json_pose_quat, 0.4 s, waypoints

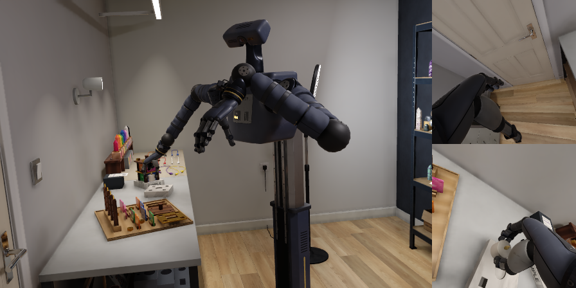R 230 -731 122, 0 0 -100, 78 -62 0, 31, tips 15 22 124, 24 67 125, 6 69 126, -10 43 56, -22 42 51. L 457 319 436, 0 0 -100, -100 0 0, 96, tips 15 12 123, 21 -106 124, 4 -106 125, -13 -107 122, -28 -104 102. Base. Camera 1070 1307 625, -52 -84 -16, -84 54 -6
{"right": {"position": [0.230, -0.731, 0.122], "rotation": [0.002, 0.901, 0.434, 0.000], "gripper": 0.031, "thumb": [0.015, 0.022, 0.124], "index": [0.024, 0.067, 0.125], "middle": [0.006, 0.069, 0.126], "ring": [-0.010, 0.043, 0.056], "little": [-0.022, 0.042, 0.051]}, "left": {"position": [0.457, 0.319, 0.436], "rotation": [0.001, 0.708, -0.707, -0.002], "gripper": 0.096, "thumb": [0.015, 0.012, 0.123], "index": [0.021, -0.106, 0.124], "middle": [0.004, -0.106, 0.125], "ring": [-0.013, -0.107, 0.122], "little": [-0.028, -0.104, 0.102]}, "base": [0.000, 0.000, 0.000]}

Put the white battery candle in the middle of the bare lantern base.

{"right": {"position": [0.182, -0.760, 0.091], "rotation": [-0.001, 0.901, 0.434, -0.001], "gripper": 0.016, "thumb": [0.016, 0.032, 0.123], "index": [0.022, 0.062, 0.124], "middle": [0.006, 0.065, 0.124], "ring": [-0.011, 0.043, 0.056]}, "left": {"position": [0.457, 0.320, 0.436]}}
